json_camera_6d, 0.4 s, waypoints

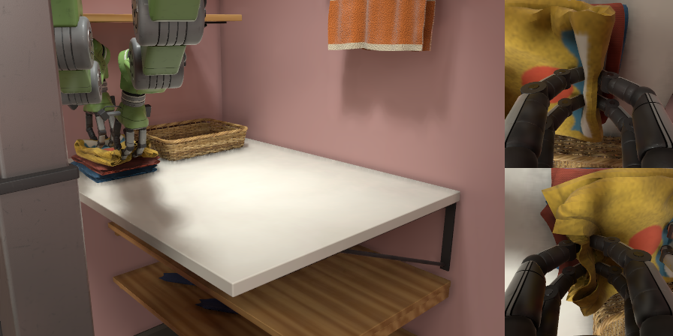R -336 -42 1378, -21 84 49, -63 -50 59, 0, tips 18 -9 147, 18 7 147, -18 13 147, -18 -7 148. L -431 -70 1479, 5 97 24, -67 -14 73, 2, tips 18 8 146, 18 -9 146, -18 -9 145, -18 10 147. Base. Camera 1193, -1 -96 -27
{"right": {"position": [-0.336, -0.042, 1.378], "rotation": [-0.749, 0.186, -0.636, -0.629, -0.502, 0.594], "gripper": 0.000, "thumb": [0.018, -0.009, 0.147], "index": [0.018, 0.007, 0.147], "middle": [-0.018, 0.013, 0.147], "ring": [-0.018, -0.007, 0.148]}, "left": {"position": [-0.431, -0.070, 1.479], "rotation": [-0.742, 0.192, -0.642, -0.669, -0.145, 0.729], "gripper": 0.002, "thumb": [0.018, 0.008, 0.146], "index": [0.018, -0.009, 0.146], "middle": [-0.018, -0.009, 0.145], "ring": [-0.018, 0.010, 0.147]}, "base": [0.000, 0.000, 0.000]}

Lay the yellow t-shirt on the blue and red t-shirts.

{"right": {"position": [-0.333, -0.048, 1.374], "rotation": [-0.749, 0.188, -0.635, -0.630, -0.498, 0.595], "gripper": 0.055, "thumb": [0.018, -0.035, 0.147], "index": [0.018, 0.036, 0.146], "middle": [-0.018, 0.037, 0.147], "ring": [-0.018, -0.036, 0.146]}, "left": {"position": [-0.431, -0.068, 1.480], "rotation": [-0.743, 0.191, -0.642, -0.668, -0.144, 0.730], "gripper": 0.000, "thumb": [0.018, -0.016, 0.132], "index": [0.018, 0.024, 0.126], "middle": [-0.018, 0.024, 0.125], "ring": [-0.018, -0.025, 0.125]}, "base": [0.000, 0.000, 0.000]}
